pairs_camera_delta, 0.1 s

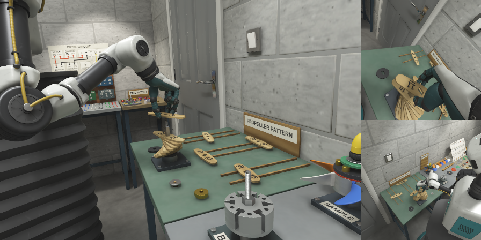R -51 -23 778, 7 97 23, 70 -21 69, 32, tips 14 22 124, 24 68 126, 6 69 126, -10 43 56, -22 42 51. Base. Camera 322, -7 -97 -22

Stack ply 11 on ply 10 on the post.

position x=+0 y=+1 z=+1 rotation rx=+0.5 ry=+0.2 rz=+0.2 grip=-15 thumb thumb_x=+1 thumb_y=+18 thumb_z=-5 index index_x=-1 index_y=-9 index_z=-2 middle middle_x=-1 middle_y=-9 middle_z=-3 ring ring_x=+0 ring_y=-1 ring_z=+0 little little_x=+1 little_y=-1 little_z=+0 | base forward=+0 left=+0 turn_left=+0.0
